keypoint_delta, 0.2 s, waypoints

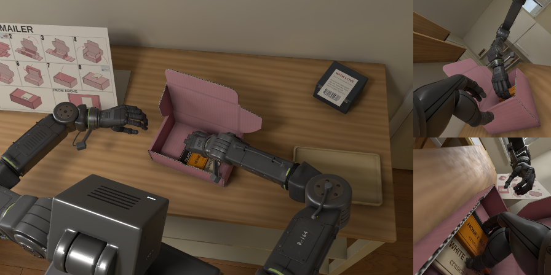R -84 1108 521, 12 95 28, -92 0 39, 60, tips 13 3 105, 18 76 106, 4 76 106, -10 74 102, -23 75 91. L -262 1028 560, 64 77 3, -77 64 -4, 30, tips 13 -18 105, 18 -60 106, 3 -61 105, -11 -61 102, -23 -63 92. Base. Camera 1140, -6 89 45, 100 6 0

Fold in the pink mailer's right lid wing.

R500500500497499501505500498t500500500i500499500m500500500r500501500l500502499 L500500500497503500503497500t500500500i500500500m500500500r500500500l500500500 B500500500
